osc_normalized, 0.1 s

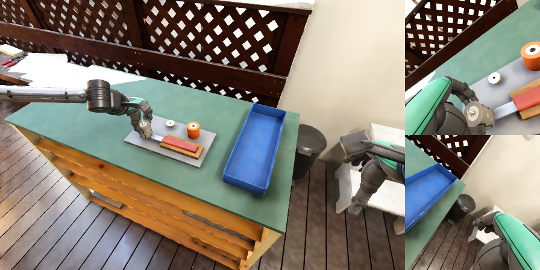R 556 -215 196, 0 0 -100, 99 17 0, 96, tips 15 -12 123, 21 106 124, 4 106 126, -13 107 122, -28 104 102. L 517 359 71, 1 1 -100, -94 -34 -2, 37, tips 15 -19 125, 24 -71 125, 6 -71 125, -10 -40 60, -21 -40 55. Base. Camera 235 -81 541, 56 38 -74, 56 -83 -1

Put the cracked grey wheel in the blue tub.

[0.000, 0.000, 0.000, 0.000, 0.000, 0.000, -1.00, 0.000, 0.000, 0.000, 0.000, 0.000, 0.000, 0.000, 0.000, 0.000, 0.000, 0.000, 0.000, 0.000, 0.000, 0.000, 0.000, 0.000, 0.065, 0.000, 0.001, -0.014, 0.54, 0.000, 0.000, 0.000, 0.000, 0.000, 0.000, 0.000, 0.000, 0.000, 0.000, 0.000, 0.000, 0.000, 0.000, 0.000, 0.000, 0.000, 0.000]
